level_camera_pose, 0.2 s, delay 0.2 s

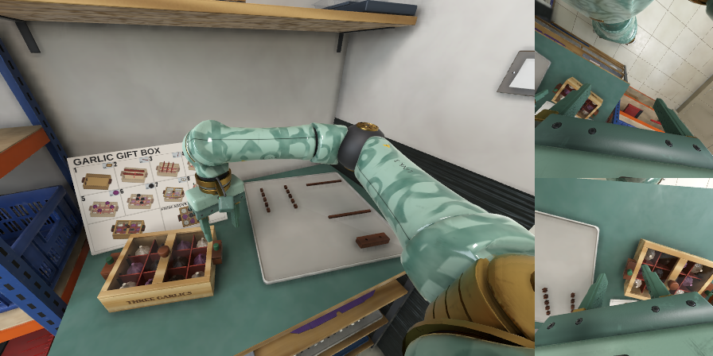R -106 354 346, 0 100 -1, -78 0 -63, 60. L -260 117 -22, 0 100 0, -76 0 -65, 110. Base. Head -40 32. Camera 534, 0 53 85, 100 0 0
R474588336500600499422500437060 L435529244500600500424500435110 B500500500 E500500

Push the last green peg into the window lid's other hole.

done
